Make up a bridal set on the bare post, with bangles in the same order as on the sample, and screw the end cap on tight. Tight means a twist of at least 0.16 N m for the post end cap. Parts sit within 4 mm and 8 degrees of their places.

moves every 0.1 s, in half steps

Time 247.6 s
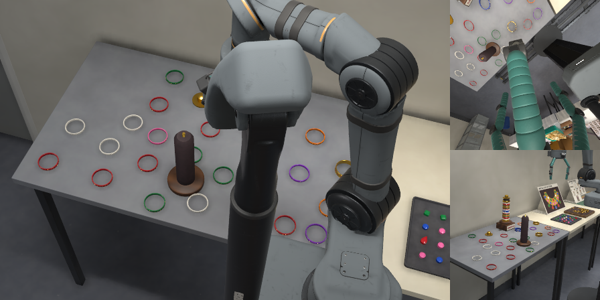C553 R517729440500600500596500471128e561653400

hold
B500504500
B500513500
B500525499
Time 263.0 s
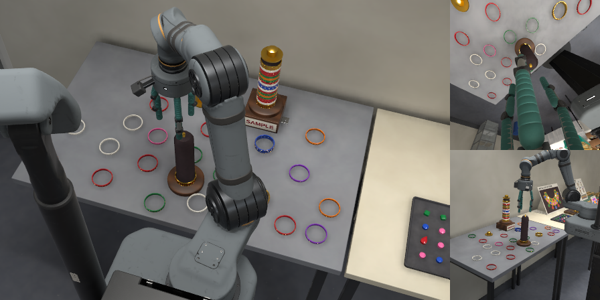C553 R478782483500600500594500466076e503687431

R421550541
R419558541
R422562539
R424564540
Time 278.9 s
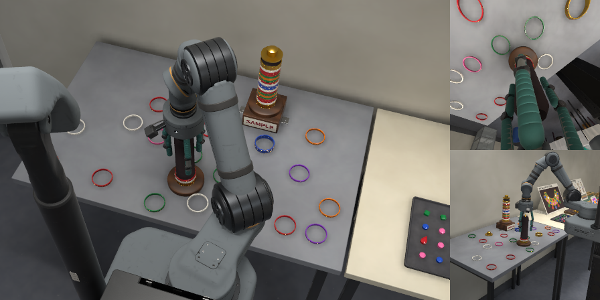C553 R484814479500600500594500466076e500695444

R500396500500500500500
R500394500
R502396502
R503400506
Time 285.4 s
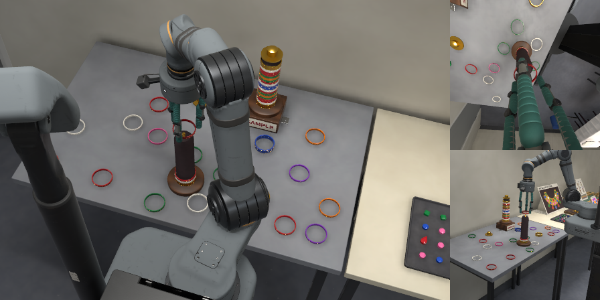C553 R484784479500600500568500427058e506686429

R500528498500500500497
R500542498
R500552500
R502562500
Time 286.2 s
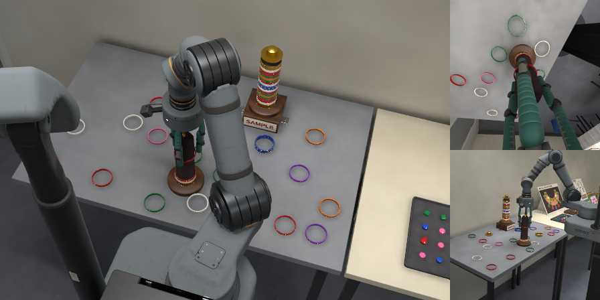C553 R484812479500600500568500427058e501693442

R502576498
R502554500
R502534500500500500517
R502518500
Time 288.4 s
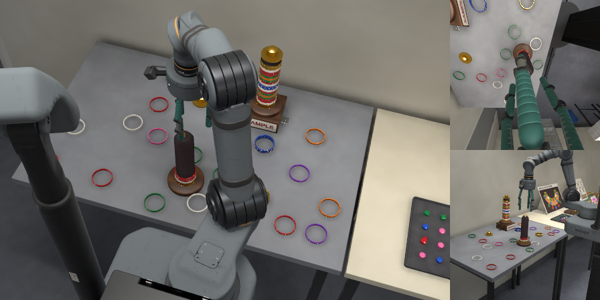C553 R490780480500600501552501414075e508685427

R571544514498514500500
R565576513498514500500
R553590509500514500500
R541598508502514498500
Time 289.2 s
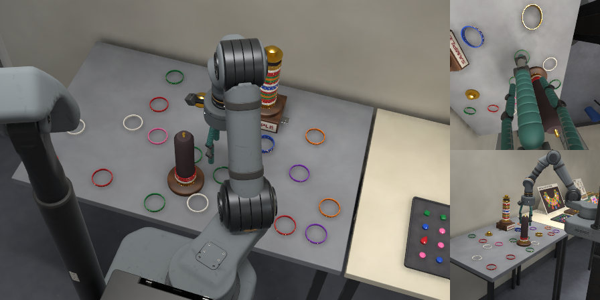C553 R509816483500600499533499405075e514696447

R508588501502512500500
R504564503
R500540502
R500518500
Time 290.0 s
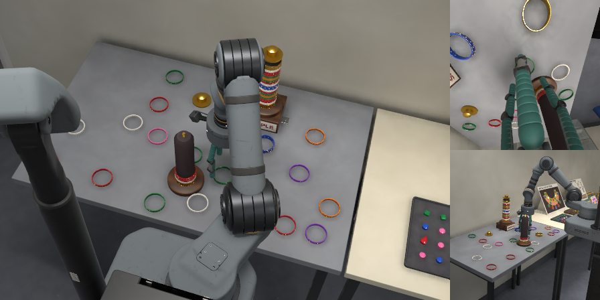C553 R510831483499600500528500404075e514705456

R500540498
R500544500
R500536500500500500480
R500524500
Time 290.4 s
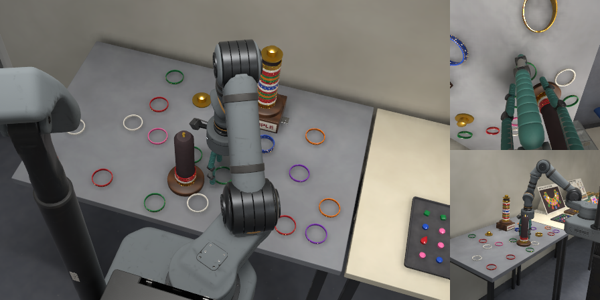C553 R510840483500600500527500404074e513711462

R500510500
R500504500
hold
hold
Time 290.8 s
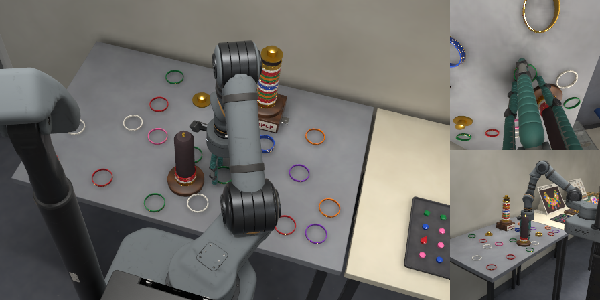C553 R510841483499600500528500404058e513712462

R500480500
R500456500500500500496
R500426500
R498404498
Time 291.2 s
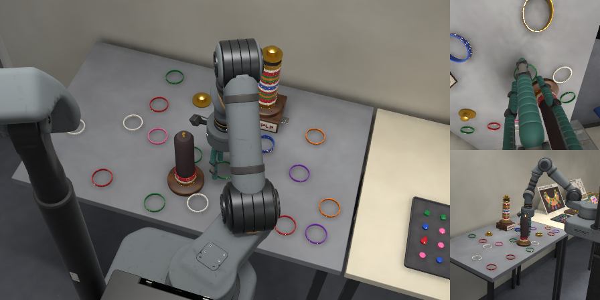C553 R510832483499600501528501404058e514705457

R496392497
R492390497
R484392498
R476392497
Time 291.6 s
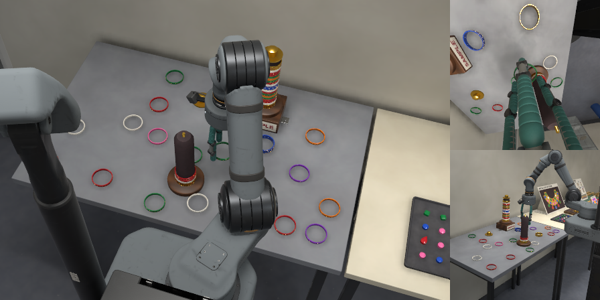C553 R509809483499600501528501404058e514692441

R468394496
R459398492
R445408490
R433422489
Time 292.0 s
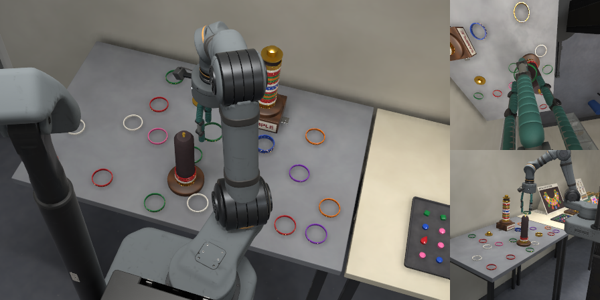C553 R500787481500600501527501404058e511686429

R423450487
R423480487
R447508492
R472522496
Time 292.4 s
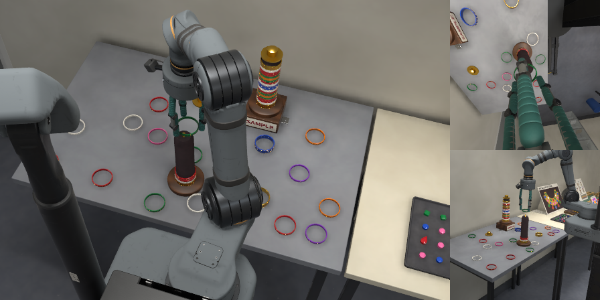C553 R486781479501600500528500404058e505685427

R492516499
hold
R500500500
hold
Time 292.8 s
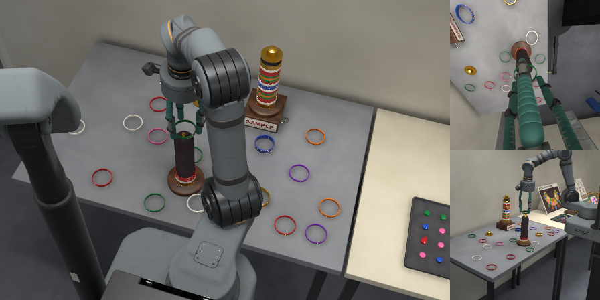C553 R485783479500600500527500404058e504686428

R500502500
R500514500
R500530500
R498542500
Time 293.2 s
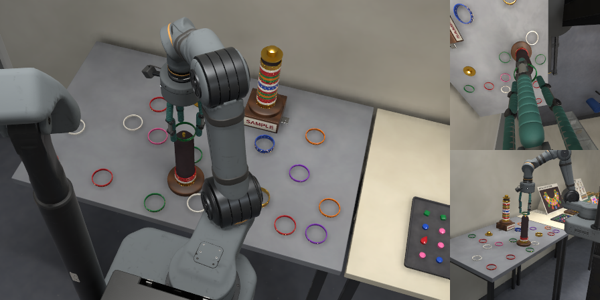C553 R485786479500600500527500404058e504686430

R500550500e499510522
R500562500e498514528
R502574500
R502584500
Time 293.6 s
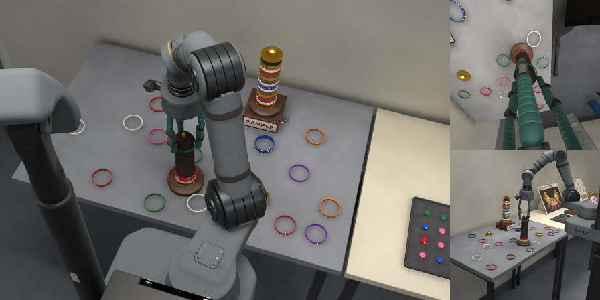C553 R484800479500600500528500404058e502689436

R502588500
R502584500
R502574500
R502554500
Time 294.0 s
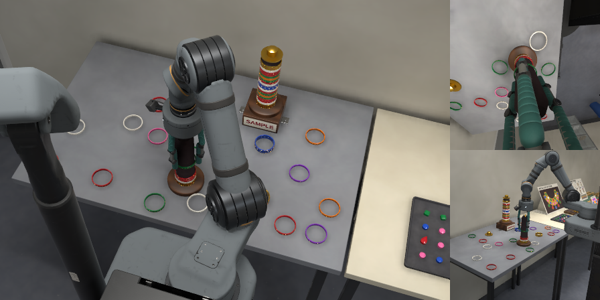C553 R484818479500600499528499404058e498696447

R502534500502500500518
R502518500
R502508500
hold
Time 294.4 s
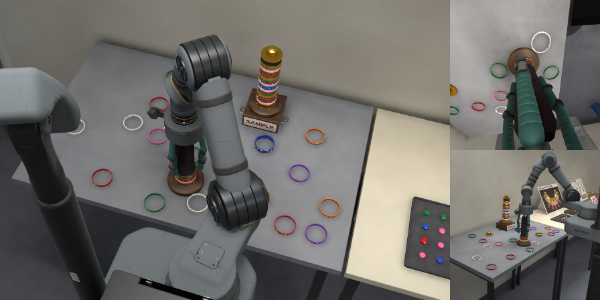C553 R484823479499600500528500404070e497698450

hold
hold
hold
hold
R500480500
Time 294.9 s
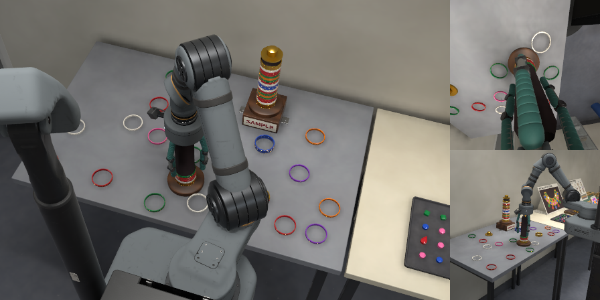C553 R484822479500600500528500404076e497698450

R500454500
R500424500
R500400498
R500390500
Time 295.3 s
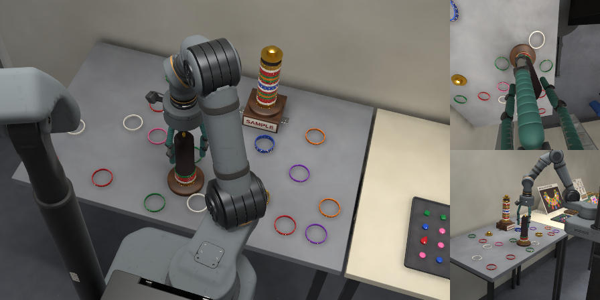C553 R485804479499600501528501404076e501691440

R498390500
R498394500
R502404500
R519432507
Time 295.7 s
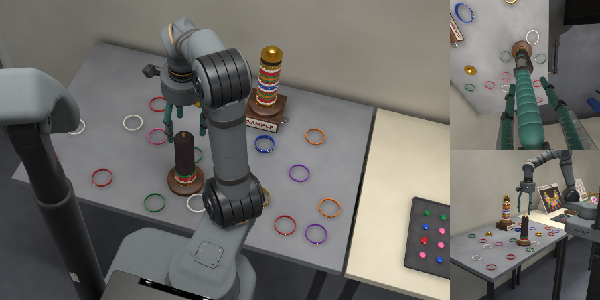C553 R485783479499600501528501404076e505686428

R538466515
R567500530
R589522539
R599534540
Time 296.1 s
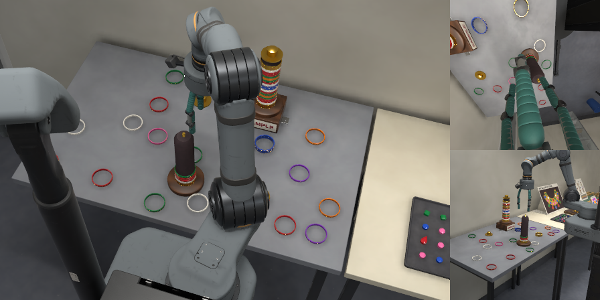C553 R500783486499600500528500404076e510687431

R597540542
R595544540
R593546539
R595548542
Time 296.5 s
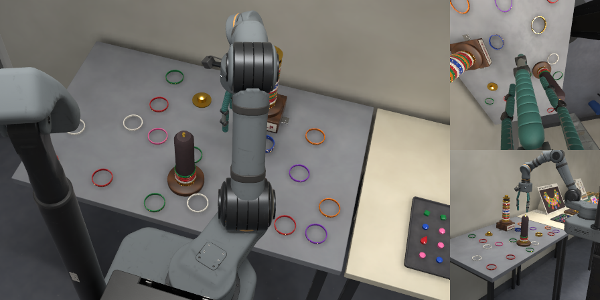C553 R521793494499600499528499404076e519691440

R595548542
R593550539
R591550539
R591552539
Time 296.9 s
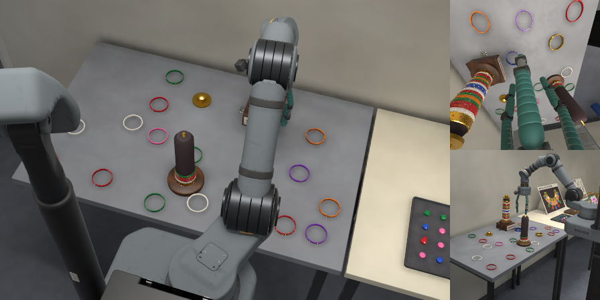C553 R541804502499600499528499404076e529700451

R591552541
R591554541
R591556541
R589558539
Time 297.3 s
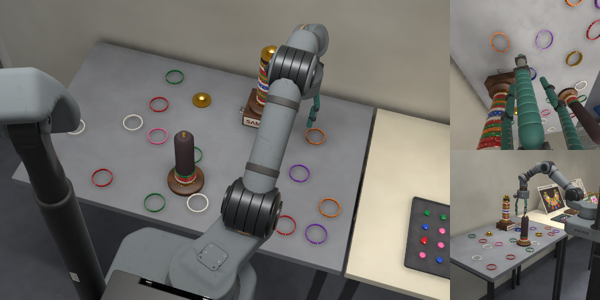C553 R561816510499600499528499404076e541714461

R587558539
R582558538
R572556534
R549546525
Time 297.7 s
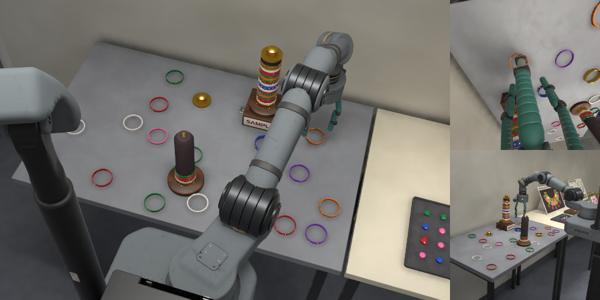C553 R578828517499600499527499404076e551734467

R526532516
R510514512
hold
hold
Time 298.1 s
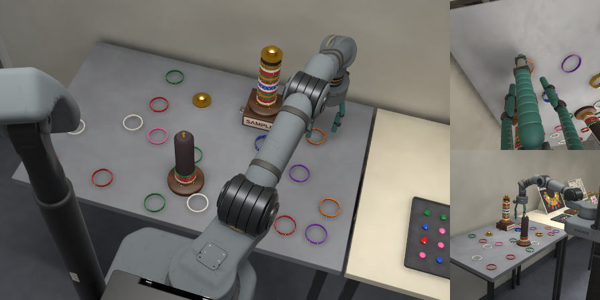C553 R580831518499600500528500404076e553742469

hold
R498510500
R498522500
R500536502
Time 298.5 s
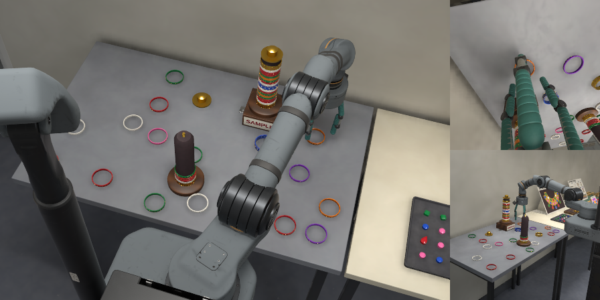C553 R580834518500600500528500404076e553742469

R500542502
R500536500
R502522500502500500479
R502512500
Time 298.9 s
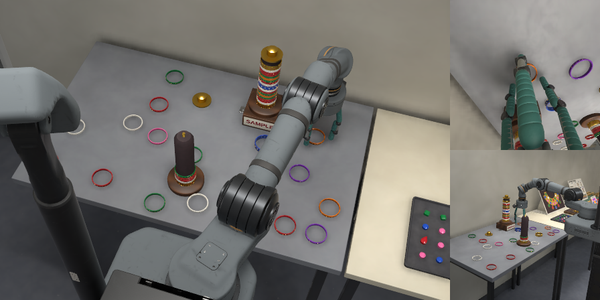C553 R580841518499600500528500404072e553747469

R500508500
hold
hold
hold
hold
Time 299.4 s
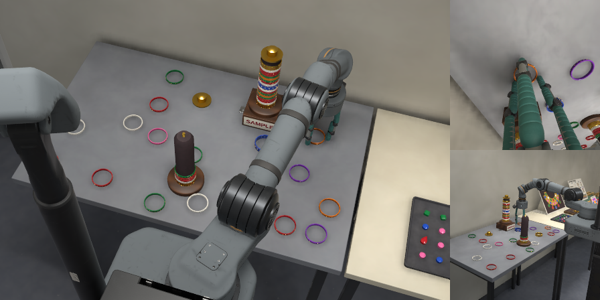C553 R579842518499600500528501404058e553747469

R500480500500500500496
R494456497
R475432488
R454418479498498500500
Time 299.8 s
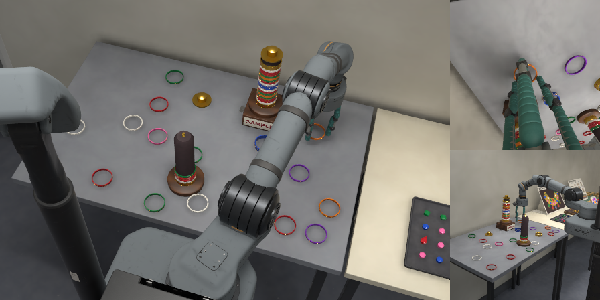C553 R578834518500600501528501404058e552738468

R437416473498496500500e467400473
R428422468498496500500
R422430463
R416436462496498501500
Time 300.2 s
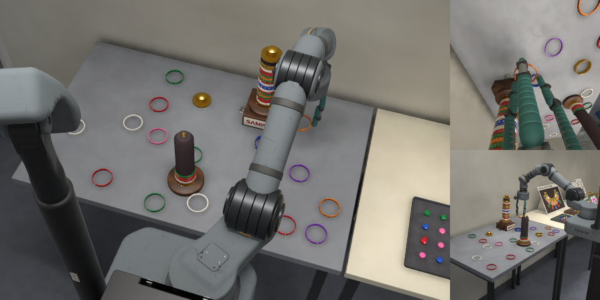C553 R563816512501600502530501405058e543716461

R410442463496496501500
R410444463498496502500
R411446461498496502500
R409450461
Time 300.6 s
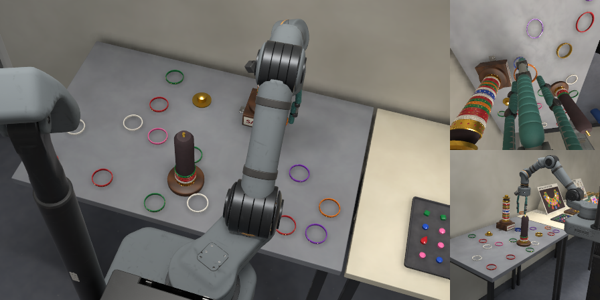C553 R544804504501600502533501405058e532702452

R407452461496496501500
R407454461
R407456461498496502500
R405458460
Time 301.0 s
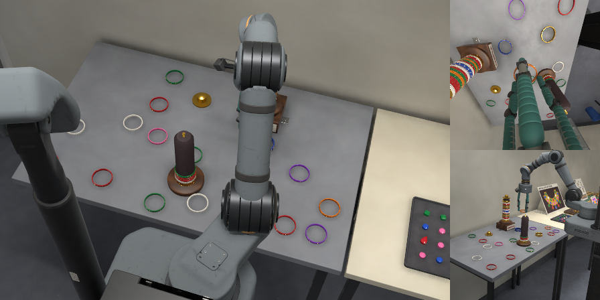C553 R524794495500600501535501406058e522693442

R405460460498498502500
R403462460498496502500
R403466460
R403468460498496500500
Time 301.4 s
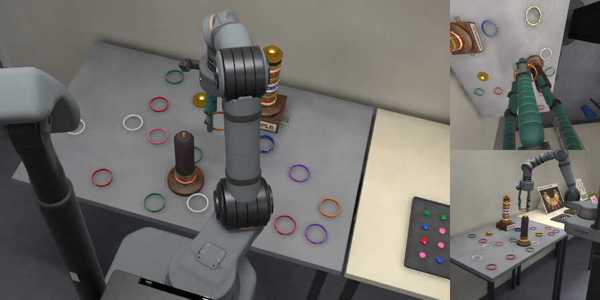C553 R504786487500600501537501407058e512687432

R405476460
R414486464498498502500
R439498475498498502500
R467508487
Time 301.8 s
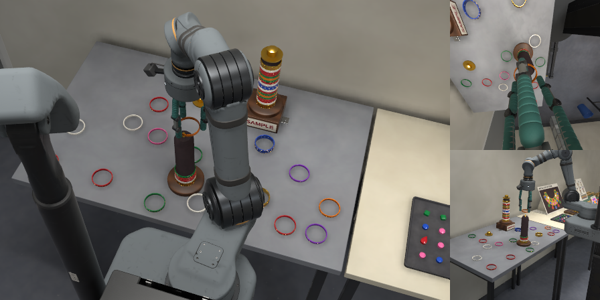C553 R486782479500600501539501408058e505685428

R486508496
hold
hold
hold
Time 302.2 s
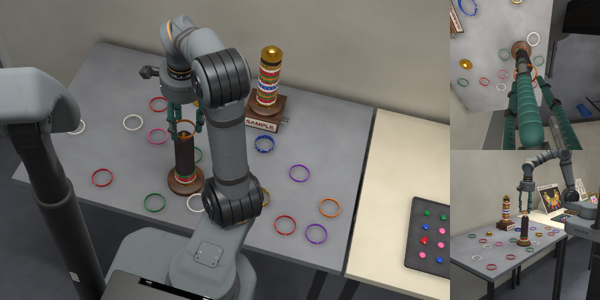C553 R484783479500600500539500408058e504685428

R500516500
R500532500
R500542502
R500548502
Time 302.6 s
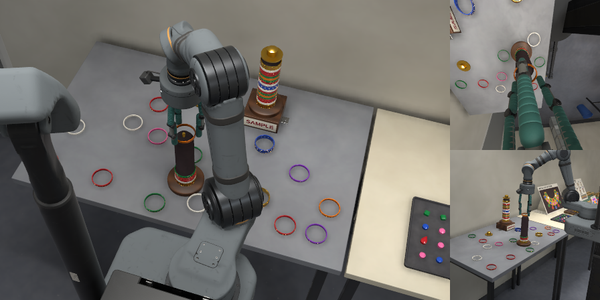C553 R484789479500600500539500408058e503686431

R500562500e496514530
R500574500e493520537
R502584500e488524543
R502588500
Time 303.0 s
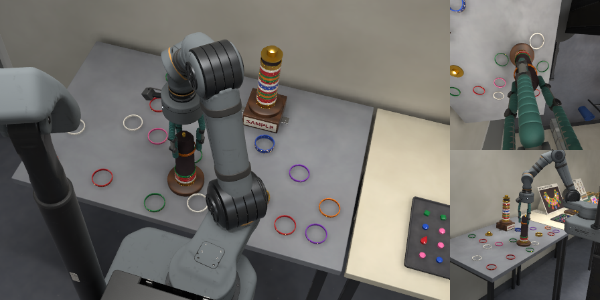C553 R484805479500600500539500408058e501691439

R500584500
R502574500
R502554500
R502532500500500498518
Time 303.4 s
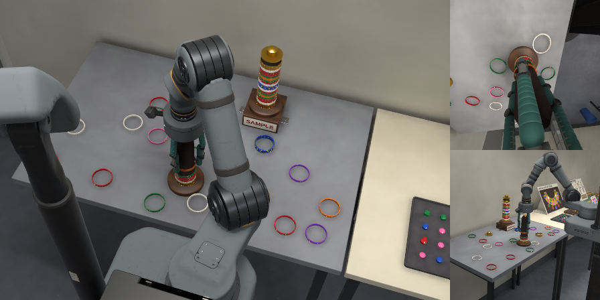C553 R484820479499600500539500408058e497697448

R502518498
R500508500
hold
hold
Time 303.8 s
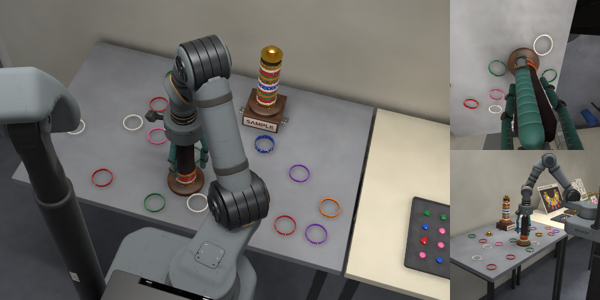C553 R484823479500600500539500408076e496699450

R500500500
hold
R500498500
R500482500
R500458500
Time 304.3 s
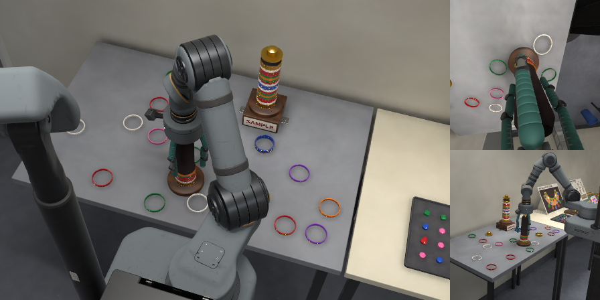C553 R484820479500600500539500408076e497698449

R500428500
R500404500
R498394498
R500394498
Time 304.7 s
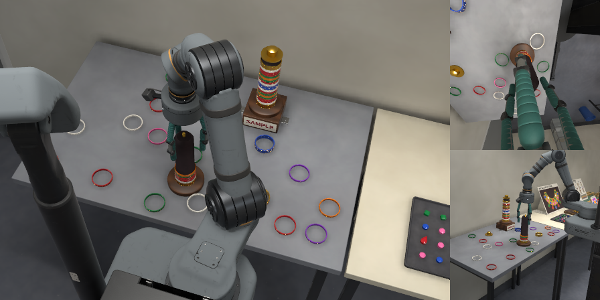C553 R484799479500600501539501408076e502689437

R500398500
R500408500498500500500
R500434500
R500460500
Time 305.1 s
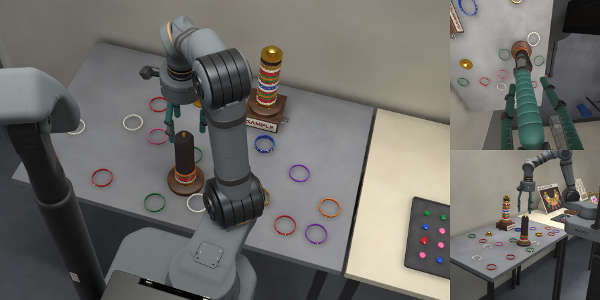C553 R484782479500600501539501408076e505685428

R500482502
R500494502
hold
hold
B500503500
